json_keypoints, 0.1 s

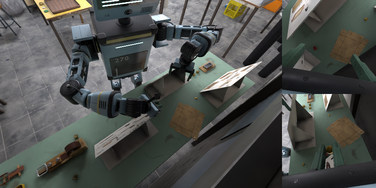R 492 43 1143, -20 73 -65, 96 27 1, 17. L 341 255 1129, -1 0 -100, 64 77 0, 110. Base. Camera 797 -188 1795, -51 21 -83, 34 94 3
{"right": {"points": [515.5, -44.7, 1220.6, 473.9, 38.5, 1142.5, 509.2, 48.3, 1142.7]}, "left": {"points": [341.4, 254.9, 1248.6, 382.3, 304.6, 1128.3, 298.7, 205.1, 1128.9]}, "base": [0.0, 0.0, 0.000]}

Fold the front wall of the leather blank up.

{"right": {"points": [514.2, -44.1, 1220.9, 480.7, 41.2, 1142.7, 500.1, 46.6, 1142.9]}, "left": {"points": [340.0, 255.7, 1249.0, 381.3, 305.3, 1128.8, 297.7, 205.8, 1129.3]}, "base": [8.5, -8.6, -0.086]}
